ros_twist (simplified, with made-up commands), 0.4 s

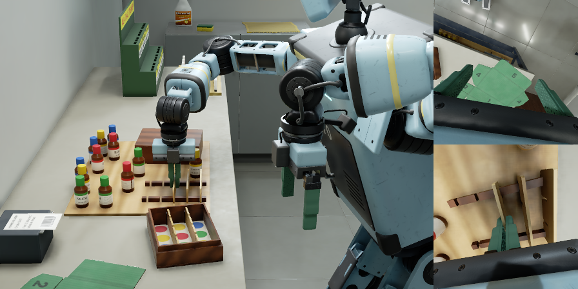R 448 -248 39, 0 0 -100, -99 17 0, 3. L 313 399 283, 0 0 -100, 0 100 0, 110. Base. Camera 617 1297 761, -17 -92 -37, -98 18 0

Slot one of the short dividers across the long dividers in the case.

right_twist: {linear: {x: 0.000, y: 0.005, z: 0.082}, angular: {x: 0.00, y: 0.00, z: 0.00}}
right_gripper: {position: 0.000}
left_twist: {linear: {x: 0.000, y: 0.000, z: 0.000}, angular: {x: 0.00, y: 0.00, z: 0.00}}
left_gripper: {position: 0.110}
cmd_vel: {linear: {x: 0.000, y: 0.000}, angular: {z: 0.000}}
